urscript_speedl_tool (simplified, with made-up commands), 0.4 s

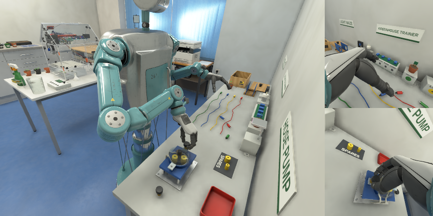R 125 465 512, 1 100 1, 54 0 -84, 23, tips 15 27 125, 24 65 126, 6 66 125. L 403 373 933, 33 63 -70, -93 11 -34, 96, tips 15 12 123, 21 -106 124, 4 -106 125. Base. Camera 575, 2 49 87, 100 -4 0

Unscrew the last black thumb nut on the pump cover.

right: speedl(in_tool([0.000, -0.001, 0.000, 0.00, 0.00, 0.22]), a=5)
right: rq_move(238)
right: set_thumb([0.001, 0.012, -0.004])
right: set_index([-0.002, -0.011, -0.003])
right: set_middle([0.000, -0.007, -0.004])
left: speedl(in_tool([0.000, 0.000, 0.000, 0.00, 0.00, 0.00]), a=5)
left: rq_move(0)
left: set_thumb([0.000, 0.000, 0.000])
left: set_index([0.000, 0.000, 0.000])
left: set_middle([0.000, 0.000, 0.000])
set_base([0.000, 0.000, 0.000])
